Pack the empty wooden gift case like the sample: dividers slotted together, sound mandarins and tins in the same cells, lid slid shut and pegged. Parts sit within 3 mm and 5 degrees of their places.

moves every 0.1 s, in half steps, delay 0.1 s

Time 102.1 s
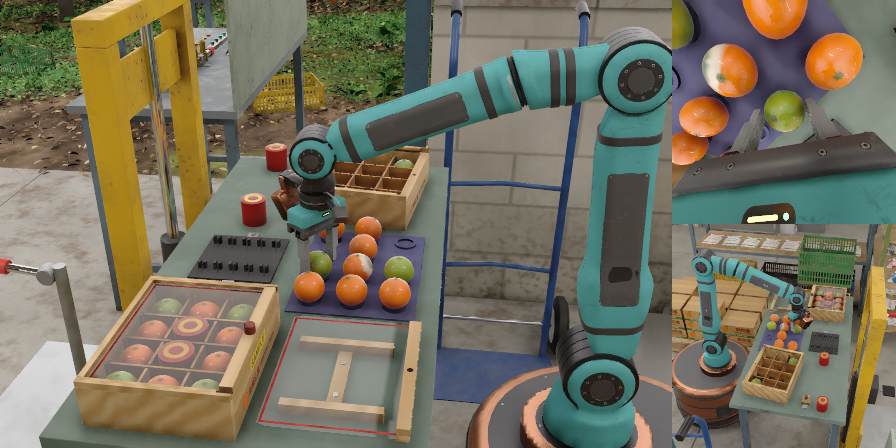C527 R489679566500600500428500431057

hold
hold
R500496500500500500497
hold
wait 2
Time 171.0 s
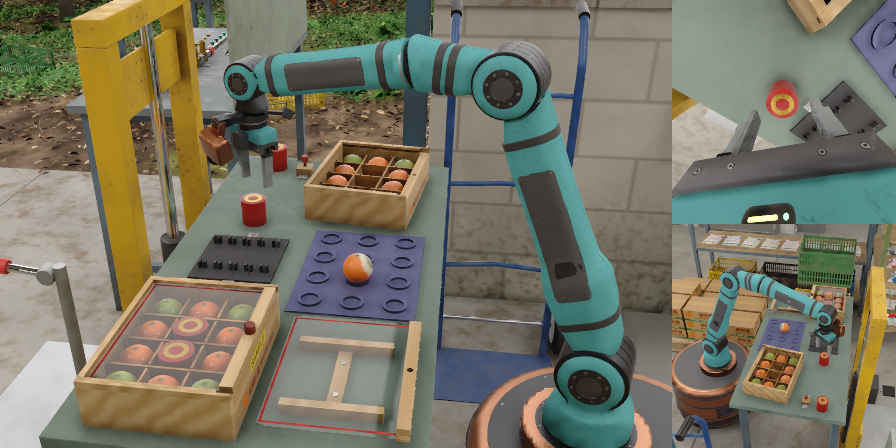C527 R453665631500600500568500427070

hold
hold
hold
hold
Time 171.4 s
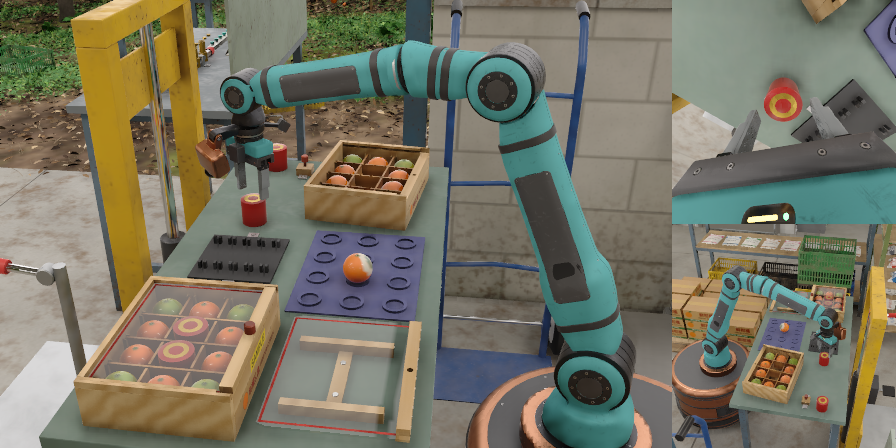C527 R452670631500600500569500427070

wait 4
R499514498
R499530498
R499528498
R502512499
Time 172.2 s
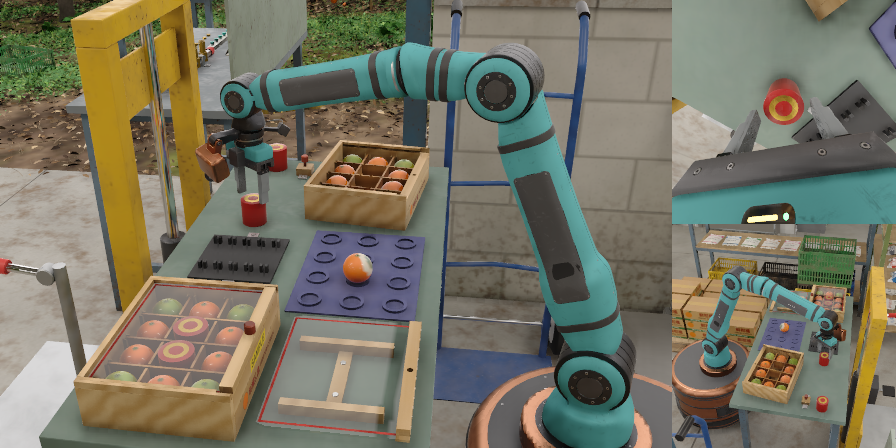C527 R451673631500600500569500427070

hold
hold
R502498499500498500480
hold
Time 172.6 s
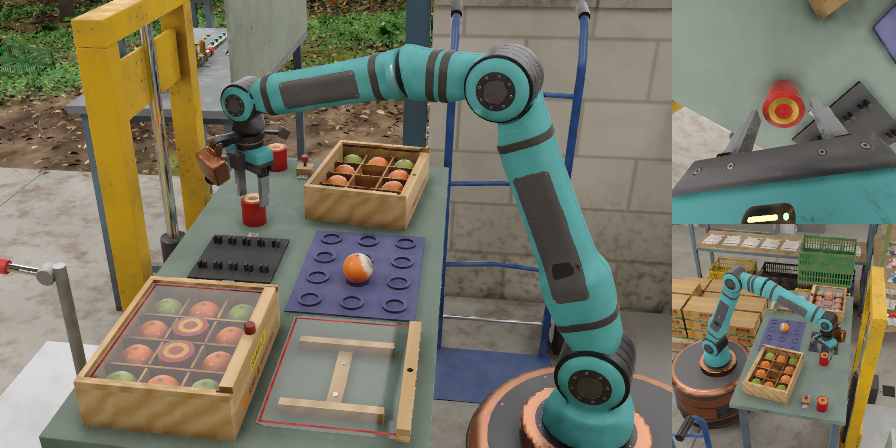C527 R451674631500600500569500427070

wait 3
R502498499500500500493
hold
hold
R502472499
R502444499
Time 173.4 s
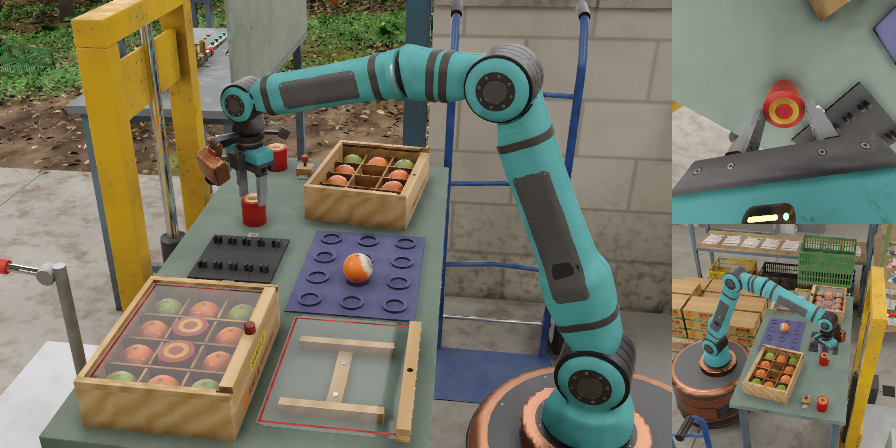C527 R451674631500600500569500428056

R510408500
R521388504
R546386515
R573396523
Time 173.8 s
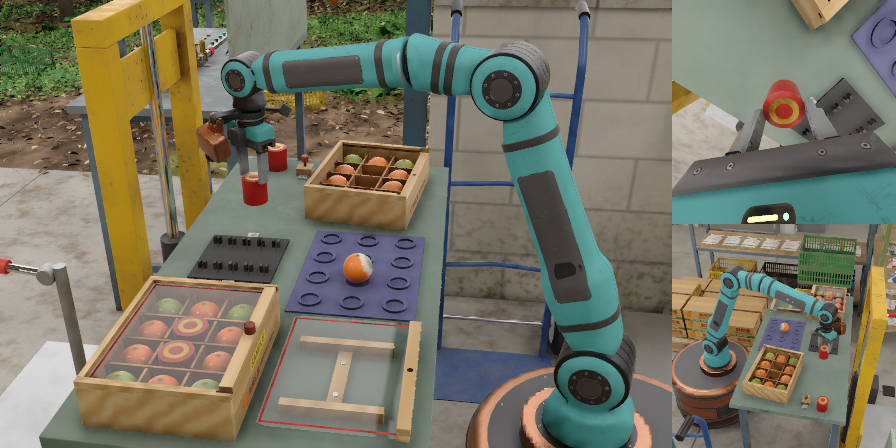C527 R453661631500600500569500428056

R601422534
R620448539
R635474546
R641488546
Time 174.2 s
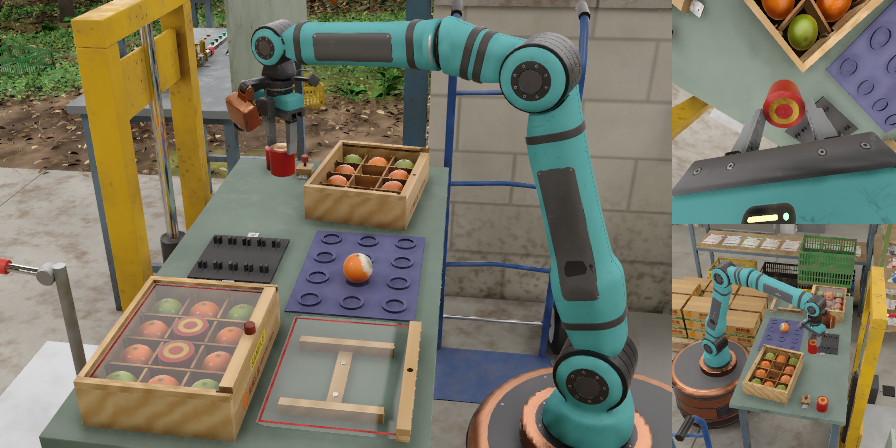C527 R471646638499600500569500428056

R641496546
R638498546
R634502544
R627508542
